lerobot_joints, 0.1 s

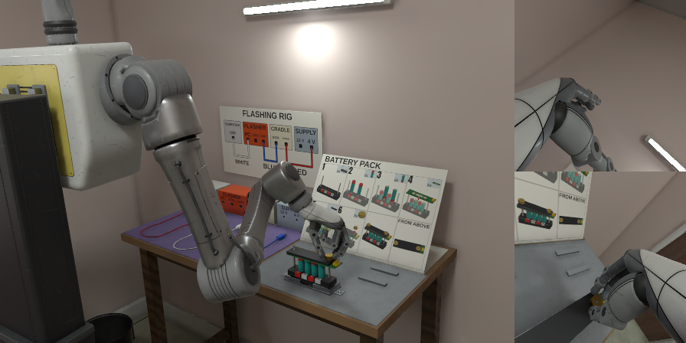R joints -1 20 -16 113 -19 -101 79, 470 -389 107, 0 -1 -100, 41 -91 1, 17, tips 16 34 134, 27 68 136, 7 68 135, -11 46 60. L joints -4 47 2 141 -28 -38 145, 514 352 608, 81 -56 17, -47 -80 -36, 104, tips 9 10 133, 25 -112 135, 7 -113 135, -11 -113 131. Torso joints 890. Base. Camera -581 -920 662, 79 56 -27, 56 -82 -6
{"right_j1.pos": -0.9, "right_j2.pos": 19.6, "right_j3.pos": -16.4, "right_j4.pos": 113.1, "right_j5.pos": -19.3, "right_j6.pos": -101.4, "right_j7.pos": 78.9, "right_grip.pos": 17, "right_thumb_x.pos": 15.9, "right_thumb_y.pos": 34.3, "right_thumb_z.pos": 134.2, "right_index_x.pos": 26.8, "right_index_y.pos": 67.7, "right_index_z.pos": 136.0, "right_middle_x.pos": 6.5, "right_middle_y.pos": 68.1, "right_middle_z.pos": 135.2, "right_ring_x.pos": -11.2, "right_ring_y.pos": 46.3, "right_ring_z.pos": 59.8, "left_j1.pos": -4.0, "left_j2.pos": 46.5, "left_j3.pos": 1.9, "left_j4.pos": 141.0, "left_j5.pos": -28.0, "left_j6.pos": -37.6, "left_j7.pos": 145.5, "left_grip.pos": 100, "left_thumb_x.pos": 8.8, "left_thumb_y.pos": 9.9, "left_thumb_z.pos": 133.1, "left_index_x.pos": 24.9, "left_index_y.pos": -112.5, "left_index_z.pos": 134.8, "left_middle_x.pos": 6.5, "left_middle_y.pos": -112.5, "left_middle_z.pos": 135.3, "left_ring_x.pos": -11.4, "left_ring_y.pos": -113.2, "left_ring_z.pos": 131.3, "t1.pos": 889.8, "forward.pos": 0.0, "left.pos": 0.0, "turn_left.pos": 0.0}

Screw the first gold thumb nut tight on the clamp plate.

{"right_j1.pos": -3.2, "right_j2.pos": 23.5, "right_j3.pos": -17.3, "right_j4.pos": 116.4, "right_j5.pos": -15.1, "right_j6.pos": -95.5, "right_j7.pos": 72.8, "right_grip.pos": 26, "right_thumb_x.pos": 14.8, "right_thumb_y.pos": 29.2, "right_thumb_z.pos": 134.3, "right_index_x.pos": 26.3, "right_index_y.pos": 73.2, "right_index_z.pos": 136.0, "right_middle_x.pos": 6.5, "right_middle_y.pos": 73.5, "right_middle_z.pos": 135.2, "right_ring_x.pos": -11.2, "right_ring_y.pos": 44.8, "right_ring_z.pos": 62.8, "left_j1.pos": -4.1, "left_j2.pos": 46.5, "left_j3.pos": 1.9, "left_j4.pos": 141.1, "left_j5.pos": -28.0, "left_j6.pos": -37.7, "left_j7.pos": 145.5, "left_grip.pos": 100, "left_thumb_x.pos": 8.8, "left_thumb_y.pos": 9.9, "left_thumb_z.pos": 133.1, "left_index_x.pos": 24.9, "left_index_y.pos": -112.5, "left_index_z.pos": 134.8, "left_middle_x.pos": 6.5, "left_middle_y.pos": -112.5, "left_middle_z.pos": 135.3, "left_ring_x.pos": -11.4, "left_ring_y.pos": -113.2, "left_ring_z.pos": 131.3, "t1.pos": 889.8, "forward.pos": 0.1, "left.pos": 0.2, "turn_left.pos": 0.0}
